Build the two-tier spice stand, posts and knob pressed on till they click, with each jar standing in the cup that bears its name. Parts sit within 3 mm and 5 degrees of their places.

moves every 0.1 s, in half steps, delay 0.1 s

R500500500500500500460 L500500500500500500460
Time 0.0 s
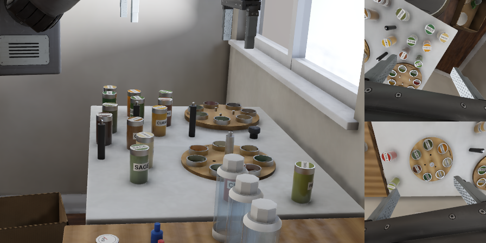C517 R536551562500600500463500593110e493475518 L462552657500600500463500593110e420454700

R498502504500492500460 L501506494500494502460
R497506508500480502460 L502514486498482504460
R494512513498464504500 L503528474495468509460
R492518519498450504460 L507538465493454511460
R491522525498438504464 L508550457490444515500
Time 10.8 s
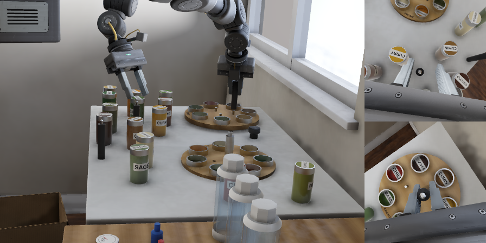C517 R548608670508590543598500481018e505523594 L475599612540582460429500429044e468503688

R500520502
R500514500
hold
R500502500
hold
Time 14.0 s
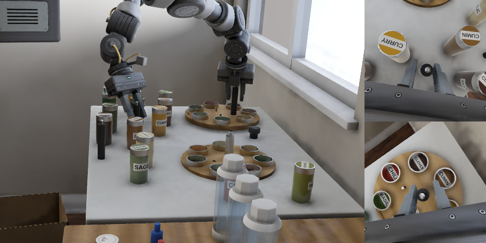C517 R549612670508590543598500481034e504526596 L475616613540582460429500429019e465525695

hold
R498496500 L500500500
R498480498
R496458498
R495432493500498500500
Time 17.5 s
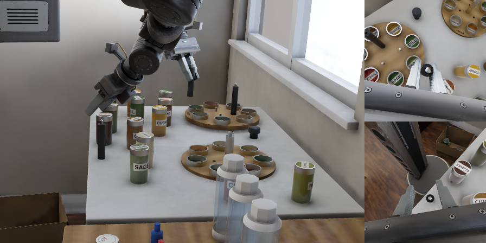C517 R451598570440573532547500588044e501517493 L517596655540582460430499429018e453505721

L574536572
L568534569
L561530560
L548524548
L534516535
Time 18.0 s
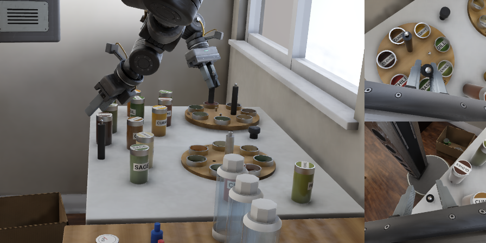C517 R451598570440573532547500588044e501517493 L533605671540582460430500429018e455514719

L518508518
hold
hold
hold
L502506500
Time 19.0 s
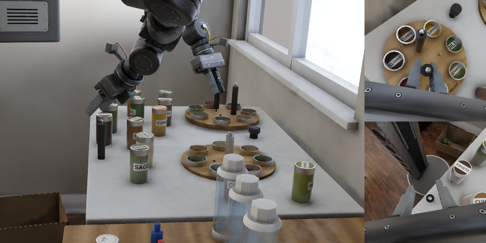C517 R451598570440573532547500588044e501517493 L536611673540582460430500429018e456519717

hold
L500502500
hold
hold
L500512500
L500522500
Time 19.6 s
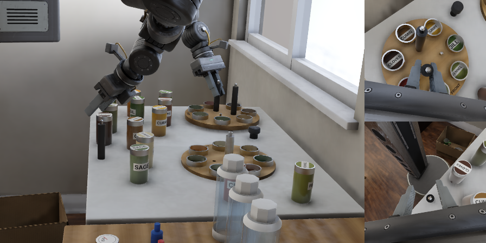C517 R451598570440573532547500588044e501517493 L536611673541582460430500429018e456520717

L500528500
L500534500
hold
L500532500
L500518500e500514500
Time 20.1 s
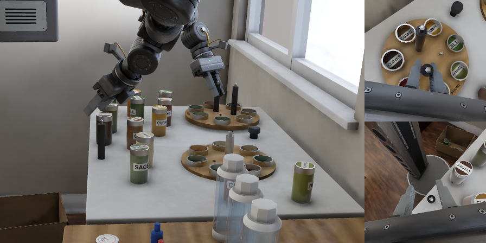C517 R450598569440573532547500588044e501517493 L536612673541582460430500429018e456521716

L500506500e500504502
L500498500e502500502
L500494500
hold
hold
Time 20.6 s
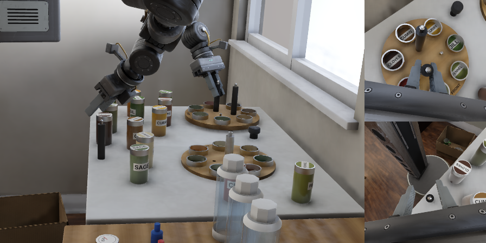C517 R451598570440573532547500588044e501517493 L536612673541582460430500429018e456521718

R506506497
R513516496
R511542495 L500494500
R504566499e502548512
R498576500e500558512
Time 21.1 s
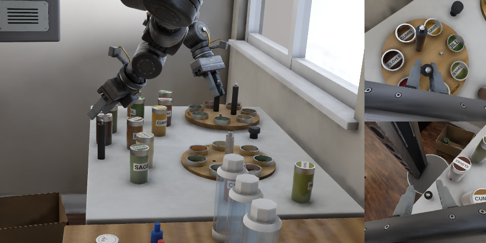C517 R453604569440573532547500588044e501521494 L536612673541582460430500429018e456521717

R498568500e498552512
R500546500 L500498500
R500522500 L498500500
R500508500
L498500498
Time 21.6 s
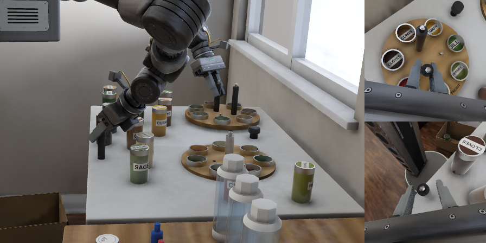C517 R453616569440573532547500588044e501529496 L536612673541582460430500429018e456521717

hold
R498498500500500500460 L498500498502500502517
R500498500500500500460
R500500500500500500460
R500500500500500500460
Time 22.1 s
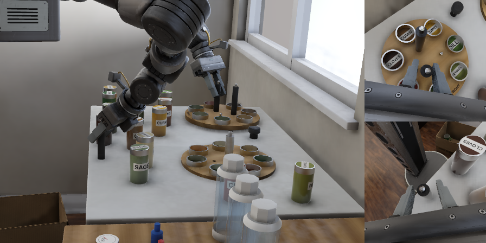C517 R453616569440573532547500588034e501529496 L536611673541582460430500429035e456521717

hold
L500500502
R500496500 L500496502
R504482502 L500480500
R509462509500502500500 L498458500
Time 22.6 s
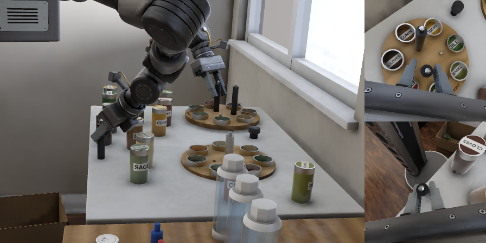C517 R453615569440573532547500588018e501528496 L536611673540583461430500429035e456520717

R519442523500508500500 L496432498
R530426536500512500500 L490414497500500500530
R540416547500516500500 L468416484
R548414554500518500500e511450507 L441434472502502502500
R558434568500522500500e514460518 L414472459505502505500
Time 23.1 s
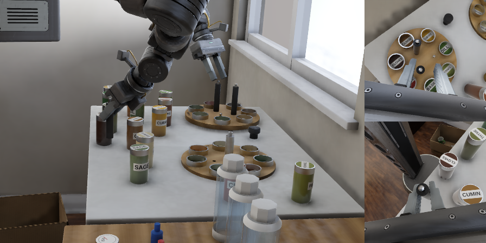C517 R460599577443573537555500584018e502518495 L532594671540583461430500429051e452506723

R568456581502528500500e522476531 L401502453505500507500
R578480588502530500500 L396524448505500507500
R583494591500532500500 L394528448505500507500
R583500593500532500500 L392528446505500507500e500500500
R581500591500534500500 L394526448505500507500e505502495
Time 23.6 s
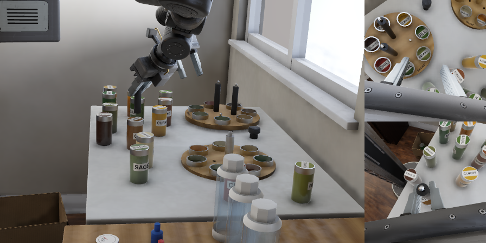C517 R478591597453573549573501568018e509516506 L507595659536586465430500429065e450504727

R581500591500534498500 L392526448505502507500e512506485
R583502591500532498500 L394526448505502507500e519512476
R583506591500532498500 L401524453e522512472
R583512591502532498500 L412522459503500504500
R581522589500532498500 L432518467503500504500
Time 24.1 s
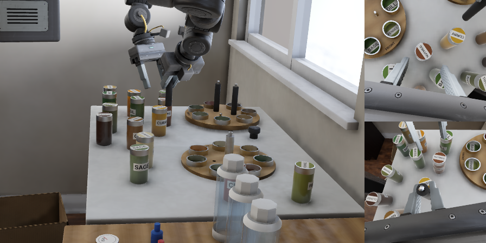C517 R499591620468573560589501546018e514518521 L481602647533589468430500429065e454506721

R582530587500532498500 L449514475
R584532587500532498500 L473506487
R582532585500532498500
R580532587500532500500e506526583
R580532585500532500500
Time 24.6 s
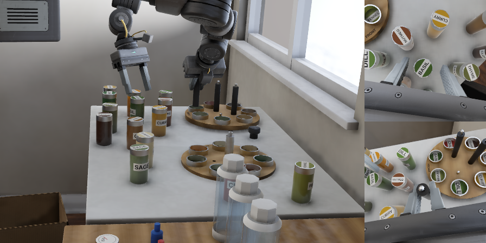C517 R519598642485573567598500521018e517525540 L472604643531590469430500429065e456508718

R575532578500530498500
R566528569500526498500
R552522553500520498500
R538518537500516498500
R520512519
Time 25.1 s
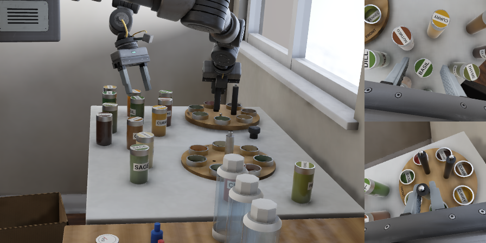C517 R535604659500573568600501500018e516531557 L473604643531590469430500429065e456508718

hold
hold
R500500498
hold
R500504500
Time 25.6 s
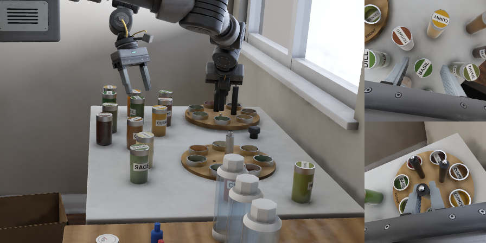C517 R537605661502573568600500497018e515532558 L473604643531590469430500429065e456508718

R502512500
R502520498
R502524498
R498524498
R500520500
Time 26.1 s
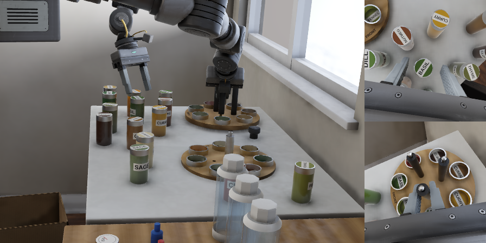C517 R537609660502573568600500497018e515534559 L472604643531590469430500429065e456508718

R500512500
hold
hold
R500512500
R500522500498500500500
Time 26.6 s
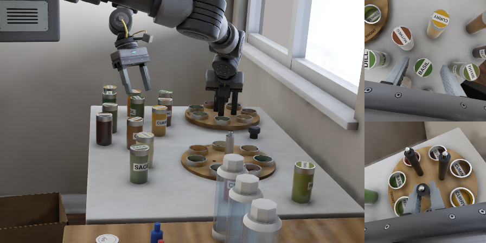C517 R537611661502573569600500497018e514535559 L472604643531590469430500429065e456508718

R500530500
R500534500
R500534498
R500532498
R500520498
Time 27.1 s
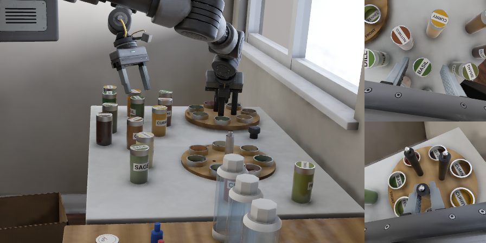C517 R537611661502573569600500497018e514536560 L472603642531590469430500429065e456508718

R500506498
R500500498
R500494498
hold
hold
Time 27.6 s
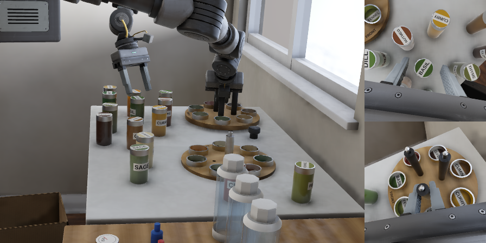C517 R537611661502573569600500497018e514535559 L473604643531590469430500429065e456508718

L498524498
L499550496
L498560498
L500548500
R500498500 L498532500
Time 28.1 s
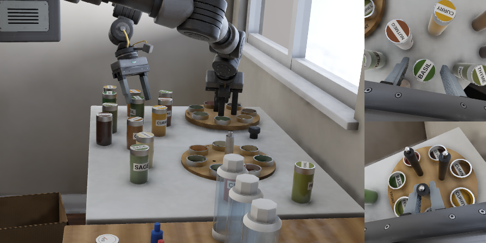C517 R537611661502573568600500497018e514535559 L473614642531590469430500429065e456518718

R498500500 L498518500
L500508500
hold
hold
R498500500498500500516 L498498500500500500471
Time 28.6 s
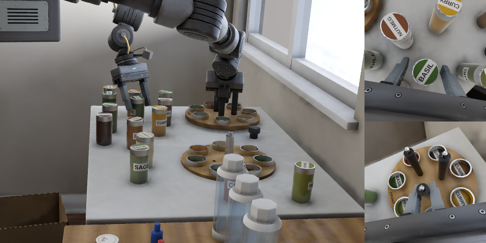C517 R537611661502573568600500497018e514535559 L473616642531590469430500429065e455520718

hold
hold
hold
hold
hold
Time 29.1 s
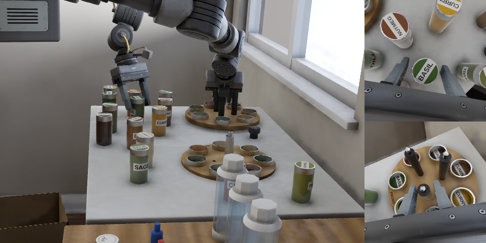C517 R537611661502573568600500497034e514535560 L472616642531590469430500429062e455520718

R500500498
hold
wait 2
R500498500 L500498500
R500482500 L504480501
R498462500 L508458503e506452499
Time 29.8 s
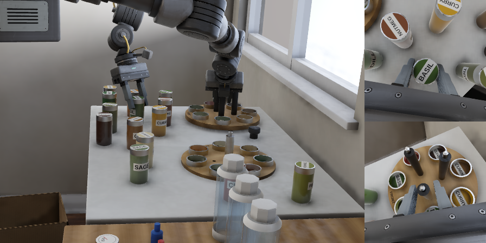C517 R537611660502573568600500497034e514534559 L473616642531590469430500429043e455519718

R496438498 L515432510
R493422493500500500530 L520414515
R480414483498502502500 L533402522
R465420473494504501500 L547404528
R443456455490506501500 L571434543e472440527
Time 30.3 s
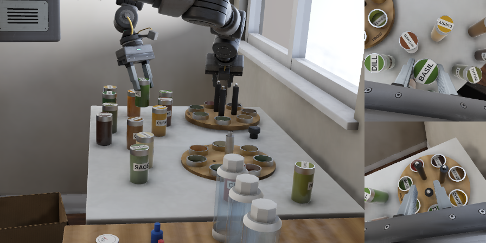C517 R535594658503574567600500496046e517523553 L478597646531590469429500429043e453499721

R427494442486506500500 L589470558e477470523
R417522435484506502500e501488462 L603494565e483496520
R417528435484508502500 L605502566
R418532433486508502500 L601516565
R416530433486508502500 L593532560
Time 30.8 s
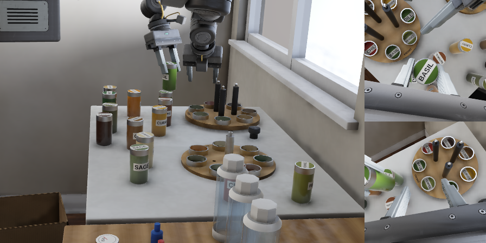C517 R516594644507582558599499489064e518520544 L501591660530590469429499429043e450497725

R416530433484508502500 L578552550
R416530433483508504500 L561564540
R423528440485506504500e501498504 L543558528
R432524445488506502500 L528544520
R445518457490504501500 L513524508
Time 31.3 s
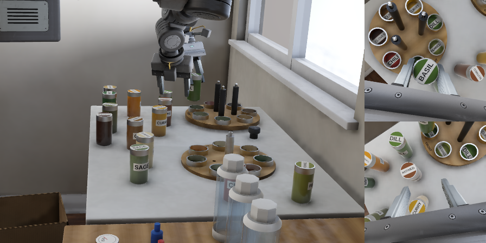C517 R496602628508588547599500483064e518521543 L518604671531590469429500429043e453508722

R460514469492502501500 L504508502
R478508485496502501500
hold
hold
hold
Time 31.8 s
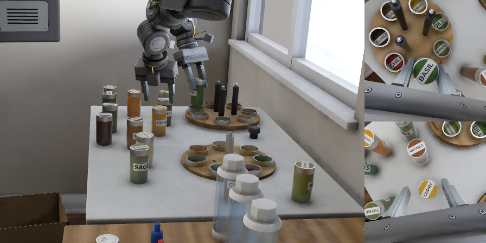C517 R489604623509590543598500481064e518522544 L519606671531590469429500429043e453509722

R504524499 L500504500
R506548499 L500512500
R504560499 L500522500
R502550500 L502526498
R500534500 L500522500
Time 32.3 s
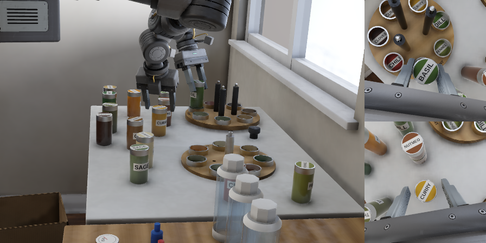C517 R490613622508590543598500481064e516530542 L519609671531590469430500429043e454512721

R498518500 L498516500
hold
hold
hold
R502500500500500500471 L500502500500500502513
